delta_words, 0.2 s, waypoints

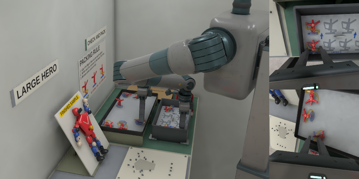R 53 809 1414, -3 97 -24, 11 24 96, 29. L 261 848 1387, 0 100 0, 12 0 99, 48. Base. Camera 907, 1 41 91, 100 -2 0

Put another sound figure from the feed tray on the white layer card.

R close 15 L right 0 open 10 B500500500
